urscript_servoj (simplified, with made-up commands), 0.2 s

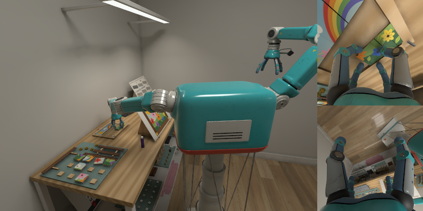R joints 17 146 1 106 -31 93 105, 280 -396 465, 0 0 -100, 0 100 0, 126, tips 0 -73 123, 72 0 123, 0 72 123, -72 0 123. L joints 46 62 -42 36 -98 83 -41, 467 631 26, -3 -8 -100, 95 -32 0, 49, tips 0 31 123, 31 0 123, 0 -31 123, -31 0 123. Torso joints 518. Base. Camera -758 287 654, 94 1 -35, -1 -100 -4
right: servoj([0.3037, 2.5531, 0.0218, 1.8457, -0.5418, 1.6305, 1.8298])
right: rq_move(0)
right: set_thumb([0.000, -0.073, 0.123])
right: set_index([0.072, 0.000, 0.123])
right: set_middle([0.000, 0.072, 0.123])
right: set_ring([-0.072, 0.000, 0.123])
left: servoj([0.8034, 1.0739, -0.7252, 0.6264, -1.7161, 1.4457, -0.7121])
left: rq_move(155)
left: set_thumb([0.000, 0.031, 0.123])
left: set_index([0.031, 0.000, 0.123])
left: set_middle([0.000, -0.031, 0.123])
left: set_ring([-0.031, 0.000, 0.123])
set_torso([0.518])
set_base([0.000, 0.000, 0.0000])

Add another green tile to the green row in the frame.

right: servoj([0.3069, 2.5524, 0.0200, 1.8471, -0.5422, 1.6311, 1.8302])
left: servoj([0.7961, 1.1208, -0.7175, 0.7051, -1.7028, 1.4780, -0.6721])
left: set_thumb([0.000, 0.032, 0.123])
left: set_index([0.032, 0.000, 0.123])
left: set_middle([0.000, -0.032, 0.123])
left: set_ring([-0.032, 0.000, 0.123])
set_base([0.000, 0.000, -0.0004])
